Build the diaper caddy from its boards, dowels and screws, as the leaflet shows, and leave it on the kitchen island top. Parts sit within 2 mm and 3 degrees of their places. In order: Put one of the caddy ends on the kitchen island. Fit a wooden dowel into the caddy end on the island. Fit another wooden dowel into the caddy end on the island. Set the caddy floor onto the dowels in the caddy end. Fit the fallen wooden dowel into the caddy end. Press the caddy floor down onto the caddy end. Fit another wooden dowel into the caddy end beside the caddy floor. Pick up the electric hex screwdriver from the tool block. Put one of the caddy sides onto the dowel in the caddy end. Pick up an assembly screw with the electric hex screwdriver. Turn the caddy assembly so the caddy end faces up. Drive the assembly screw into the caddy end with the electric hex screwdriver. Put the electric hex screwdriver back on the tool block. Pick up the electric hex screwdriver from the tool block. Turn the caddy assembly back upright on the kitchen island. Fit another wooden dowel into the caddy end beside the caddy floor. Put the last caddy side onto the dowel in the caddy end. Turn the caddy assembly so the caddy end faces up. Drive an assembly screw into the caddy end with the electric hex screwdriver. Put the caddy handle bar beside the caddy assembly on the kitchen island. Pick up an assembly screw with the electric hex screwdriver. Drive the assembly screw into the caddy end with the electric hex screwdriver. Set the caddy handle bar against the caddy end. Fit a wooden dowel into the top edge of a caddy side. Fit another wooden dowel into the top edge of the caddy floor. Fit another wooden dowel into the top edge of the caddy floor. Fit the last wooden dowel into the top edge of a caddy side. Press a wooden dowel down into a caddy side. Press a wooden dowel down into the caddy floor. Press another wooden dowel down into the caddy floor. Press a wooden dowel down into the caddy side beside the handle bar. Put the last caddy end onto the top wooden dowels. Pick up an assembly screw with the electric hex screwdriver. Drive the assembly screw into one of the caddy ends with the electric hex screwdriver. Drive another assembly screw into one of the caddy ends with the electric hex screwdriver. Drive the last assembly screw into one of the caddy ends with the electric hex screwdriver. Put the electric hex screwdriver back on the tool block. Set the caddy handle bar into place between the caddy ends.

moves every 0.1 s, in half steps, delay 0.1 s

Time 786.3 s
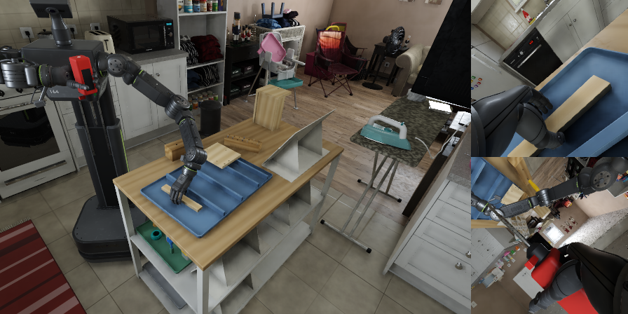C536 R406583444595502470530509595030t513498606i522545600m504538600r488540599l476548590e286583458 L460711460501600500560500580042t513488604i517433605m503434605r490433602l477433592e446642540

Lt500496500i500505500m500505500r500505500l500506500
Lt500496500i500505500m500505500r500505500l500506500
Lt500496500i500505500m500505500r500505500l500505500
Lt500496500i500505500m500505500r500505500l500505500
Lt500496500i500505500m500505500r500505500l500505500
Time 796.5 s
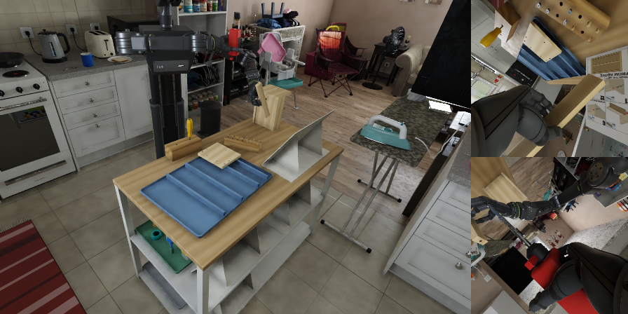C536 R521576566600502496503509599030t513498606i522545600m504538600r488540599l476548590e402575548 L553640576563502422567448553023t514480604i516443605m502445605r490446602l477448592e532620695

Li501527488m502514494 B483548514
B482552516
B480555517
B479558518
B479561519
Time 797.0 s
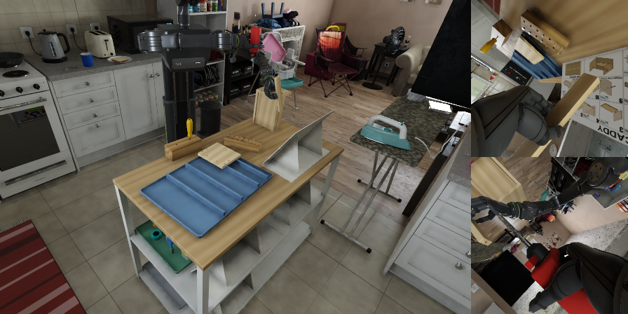C536 R546576593600502502498509600030t513498606i522545600m504538600r488540599l476548590e429575568 L578641605567502426564448556023t516480604i516443605m502445604r490447601l477448592e550620723

B478562519
B478562519
Lt502456475r500503500 B478561519
B479559518
B480557517
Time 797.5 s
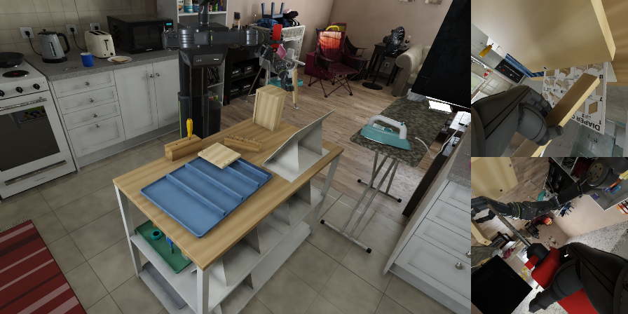C536 R575576627600502509491509599030t513498606i522545600m504538600r488540599l476548590e459575593 L606641640572502431560448561023t515480604i516443605m502445604r490446602l477448592e570620756

Lt501456475r501505499 B481554517
B482551516
B484546514
B486541512
B487535511
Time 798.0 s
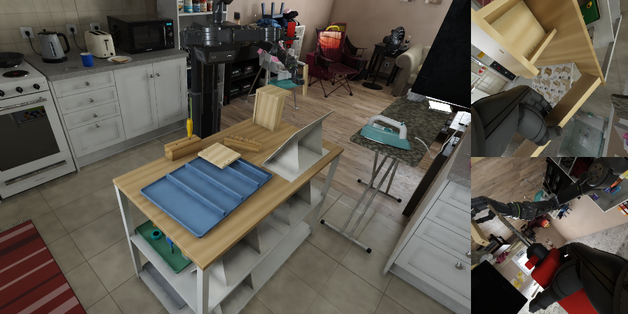C536 R595576655599502515485510598030t513498606i522545600m504538600r488540599l476548590e481575614 L626641670576502435557448564023t514480604i516443605m503445605r491446602l477448592e583620783

B490529509
B492523507
B495516505
B497508502
hold
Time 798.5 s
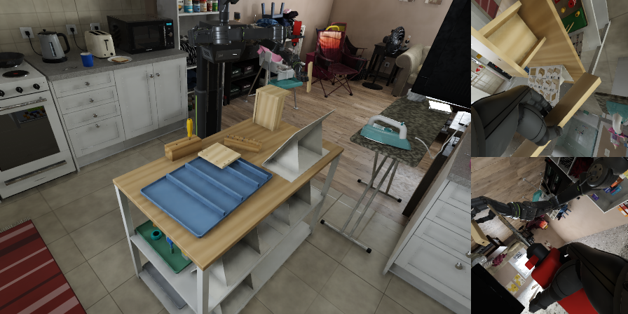C536 R603576667599502517483510598030t513498606i522545600m504538600r488540599l476548590e490575624 L633641683577502436555448565023t514480604i516443605m503445605r491446602l477448592e588620795

hold
hold
hold
hold
hold
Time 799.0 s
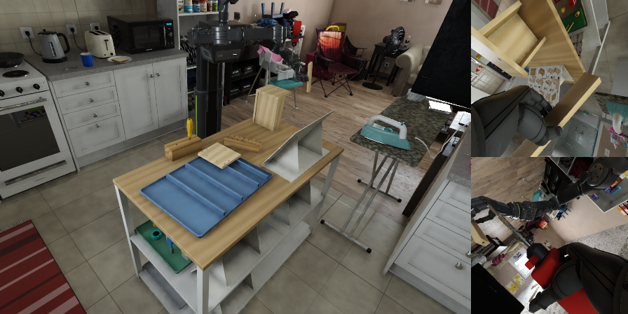C536 R603576666599502517483509598030t513498606i522545600m504538600r488540599l476548590e491575624 L633641682577502436555448565023t514480604i516443605m503445605r491446602l477448592e588620795

Lt501456475r500506498
hold
hold
hold
hold
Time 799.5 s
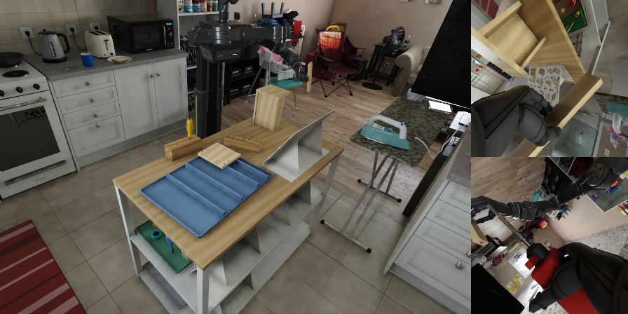C536 R603576666599502517483509598030t513498606i522545600m504538600r488540599l476548590e491575624 L633641682577502436555448565023t512480604i516443605m502444605r490445603l477448592e588620795

hold
R488508479505502493500 L491506503
R477520455508504488500 L485516504
R464540426511512484500 L477528506
R457554407511518484500 L471536507
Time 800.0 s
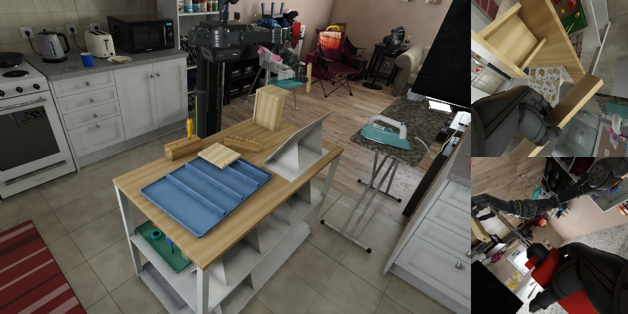C536 R600579660599496514486507599030t513498606i522545600m504538600r488540599l476548590e487582620 L632643683577502436555448565023t512480604i516443605m502444605r490445603l477448592e587622795

R452568401509524487500 L469542510
R450572400505526489500 L468544512
R450576404504530491500 L468544512
R448578406505532493500 L469544510
R447578408506534495500 L469544510
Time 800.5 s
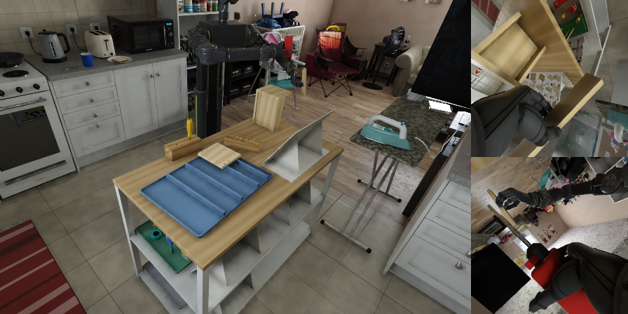C536 R590594638599487494507502600030t513498606i522545600m504538600r488540599l476548590e471601613 L625653685577502436555448565023t512480604i516443605m502444605r490445603l477448592e580629797

R446580409505536496500 L469544510
R445580411507538497500 L469544510
R443580414507540497500 L469544510
R443580414507540500500 L469546510
R441582413507542500500 L469544513
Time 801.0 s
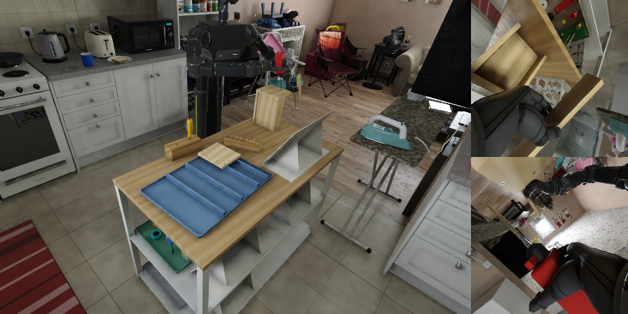C536 R579612618593486466534496594030t513498606i522545600m504538600r488540599l476548590e456619613 L619663687577502436555448565023t512480604i516443605m502444605r490445603l477448592e574635798

R440580415507544500500 L468546512
R440580415507546500500 L470544511
R439578416506548502500 L469544510
R439578416506550502500 L469544510
R436576417505550503500 L469546510
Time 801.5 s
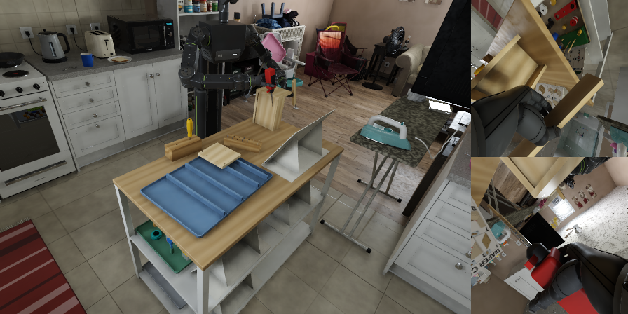C536 R566629598577489437563493578030t513498606i522545600m504538600r488540599l476548590e444636622 L613673689577502436555448565023t512480604i516443605m502444605r490445603l477448592e567640799

R434576420505550506500 L470546511
R429576424505550511500 L470544511
R426578432504548512500 L470544511500502500500
R420582440503546517500 L469544510
R419584449502542521500 L469544510
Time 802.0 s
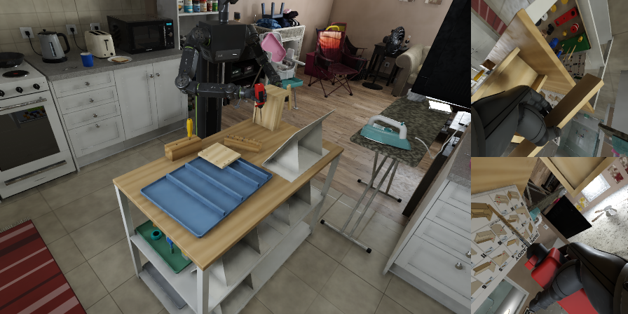C536 R550647581551496414586496551030t513498606i522545600m504538600r488540599l476548590e438649634 L607683691577502436555448565023t511480604i516443605m502444605r490445603l477448592e562643799

R426576463503534524500 L474540509
R438562477504524522500 L477532508
R455546488502516518500 L484524506t505456475i501526489r500508497
R469532493501510513500 L488516504
R482516497502506508500 L493508503
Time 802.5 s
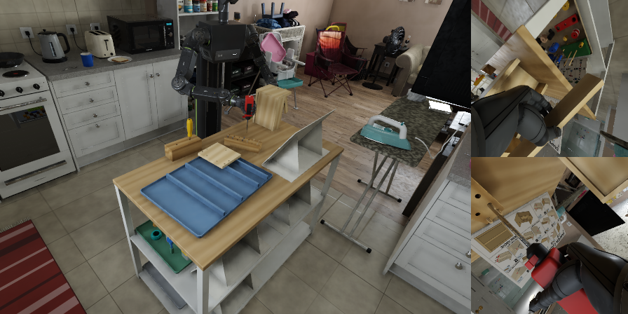C536 R537661575535503406593509535030t513498606i522545600m504538600r488540599l476548590e432652639 L603690692577502436555448565023t512480604i517443605m503444605r490445602l477448592e558646799

hold
hold
R498498503
hold
hold
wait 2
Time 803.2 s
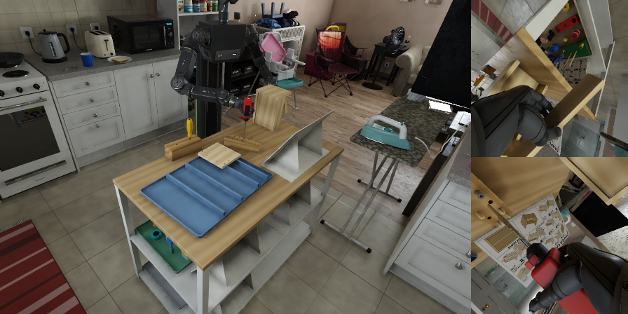C536 R536662575534504406593511534030t513498606i522545600m504538600r488540599l476548590e431652638 L603690692577502436556448565023t512480604i517443605m503444605r490445602l477448592e558646799

hold
R501496503 L501498503
R502496504
hold
hold
R499498502
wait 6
Lt506456475
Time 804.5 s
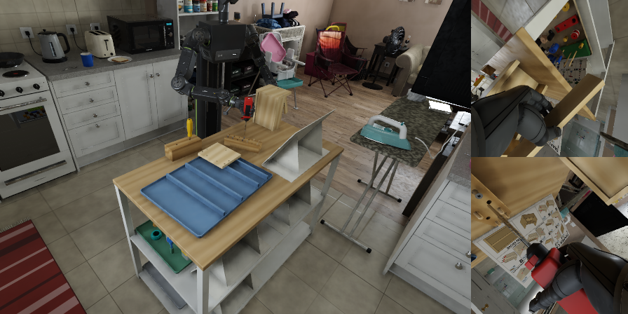C536 R536662575534504406593511534030t513498606i522545600m504538600r488540599l476548590e432652638 L603690693577502436556448565023t512480604i517443605m503444605r490445602l477448592e558646799

L497498498498500499500
L490498490
L480498479497500501500
L471498468496500502500
L465498459494502501500
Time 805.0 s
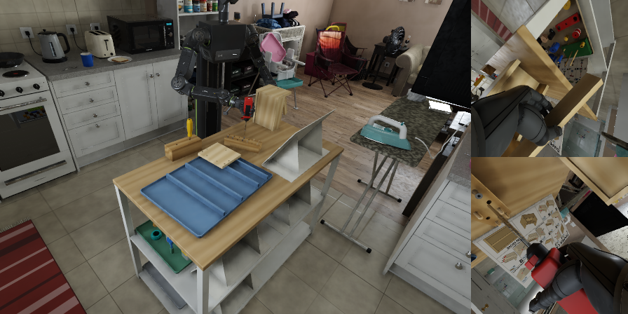C536 R536662575534504406593511534030t513498606i522545600m504538600r488540599l476548590e432652638 L601690689577501436556449565023t514480604i517443605m503444605r490446602l477448592e556648797

L462498457494502501500
L462498457494502501500
L460498455493502503500
L464496458492502504500
L465494463489502509500
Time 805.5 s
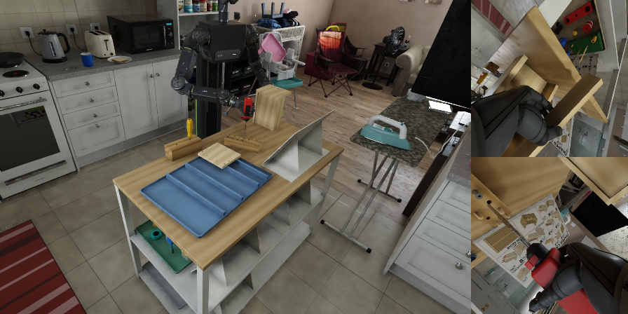C536 R536662575534504406593511534030t513498606i522545600m504538600r488540599l476548590e432652638 L593690680576499435557453567023t514480604i517443605m503444605r490446602l477448592e550655790

L472492471485500511500
L477494477483500515500
L482496480483500515500
L484498484483500515500
L484498484480500515500
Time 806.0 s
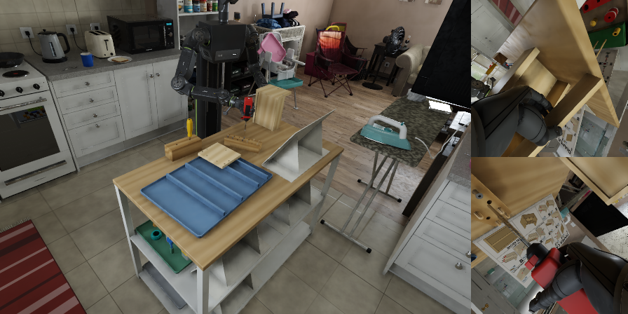C536 R536662575534504406593511534030t513498606i522545600m504538600r488540599l476548590e432652638 L588689674576499435561467572023t513480604i517443605m503444605r490445602l477448592e549658787

L484500484480502515500
L483500483481502516500
L483500483483502515500e515504486
L484500484483500515500e512504486
L486500488485500511500e511504488
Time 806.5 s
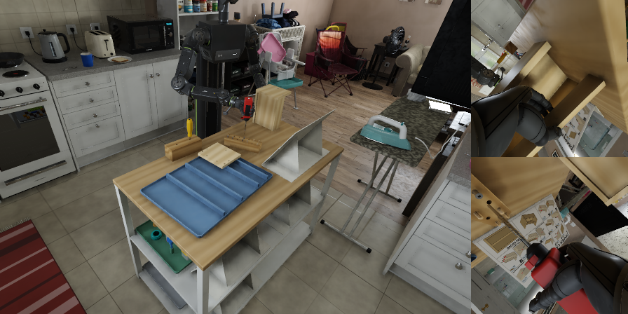C536 R536662575534504406593511534030t513498606i522545600m504538600r488540599l476548590e432652638 L585689670576499435564484575024t512480604i517444605m503444605r490445602l477448592e550659784

L488500489488500511500e508504488
L490500493492500509500e506504492
L493500495
hold
hold
